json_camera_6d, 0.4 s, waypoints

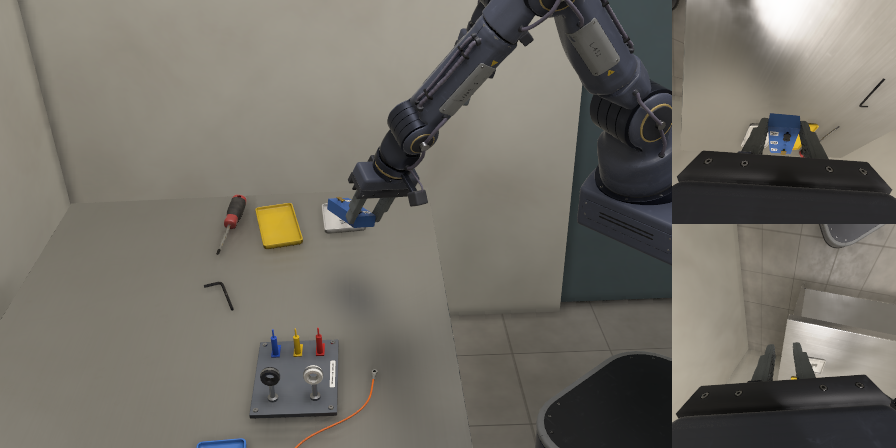R 256 -264 1648, -21 75 62, 20 66 -73, 25. L 52 -16 1477, -33 64 70, -88 6 -47, 44. Camera 847, -6 -86 -51
{"right": {"position": [0.256, -0.264, 1.648], "rotation": [0.956, 0.026, 0.293, 0.204, 0.657, -0.725], "gripper": 0.025}, "left": {"position": [0.052, -0.016, 1.477], "rotation": [0.341, 0.769, -0.541, -0.880, 0.059, -0.471], "gripper": 0.044}}

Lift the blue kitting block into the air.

{"right": {"position": [0.211, -0.223, 1.623], "rotation": [0.736, -0.091, 0.671, 0.567, 0.624, -0.538], "gripper": 0.025}, "left": {"position": [0.076, -0.052, 1.511], "rotation": [-0.104, 0.768, -0.632, -0.961, -0.240, -0.134], "gripper": 0.034}}
